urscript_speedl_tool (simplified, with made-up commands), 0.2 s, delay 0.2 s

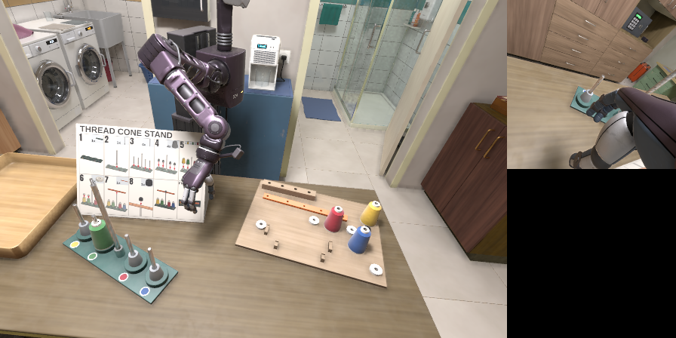R -101 518 509, 12 99 -10, -64 0 -77, 53, tips 12 7 105, 20 72 106, 5 72 105, -8 34 56, -18 32 50. Base. Camera 1516, 5 61 79, 100 -7 0

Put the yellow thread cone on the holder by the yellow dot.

speedl(in_tool([0.014, 0.014, 0.016, 0.02, -0.01, 0.00]), a=5)
rq_move(91)
set_thumb([0.000, 0.000, 0.000])
set_index([0.000, 0.000, 0.000])
set_middle([0.000, 0.000, 0.000])
set_ring([0.000, 0.000, 0.000])
set_little([0.000, 0.000, 0.000])
set_base([0.140, 0.111, 0.23])
